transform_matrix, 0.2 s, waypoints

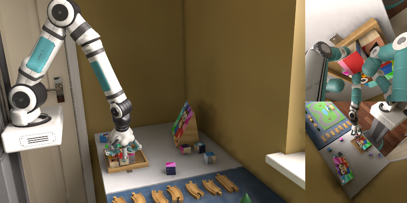R 406 -24 74, 0 32 -95, 2 95 32, 37, tips 0 -31 147, 26 -8 108, 13 20 148, -13 20 148, -25 -8 108. Base. Camera 258 -1185 631, 24 93 -27, 96 -26 -6
matrix: -1.000 0.016 -0.002 0.406 0.015 0.946 0.323 -0.024 0.007 0.323 -0.946 0.074; gripper: 0.037; thumb: 0.000 -0.031 0.147; index: 0.026 -0.008 0.108; middle: 0.013 0.020 0.148; ring: -0.013 0.020 0.148; little: -0.025 -0.008 0.108
base: 0.000 0.000 0.000

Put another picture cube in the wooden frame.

matrix: -1.000 0.015 -0.001 0.404 0.014 0.947 0.321 -0.018 0.006 0.321 -0.947 0.072; gripper: 0.022; thumb: 0.000 -0.018 0.141; middle: 0.012 0.009 0.144; ring: -0.012 0.010 0.144
